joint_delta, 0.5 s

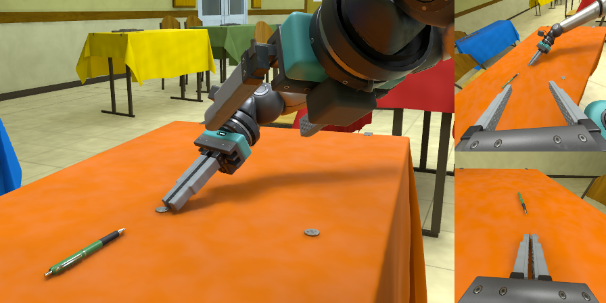R joints 65 10 -87 46 -48 33 -74, 563 117 15, 27 81 -52, 95 -31 1, 6. L joints -10 36 50 127 -89 91 -41, 336 308 191, 67 -53 -52, -68 -71 -15, 80. Torso joints 152. Camera 161 713 284, 45 -85 -26, -89 -46 -1

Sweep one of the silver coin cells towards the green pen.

R572490312497778462382502 L501502500500501501502500 T499
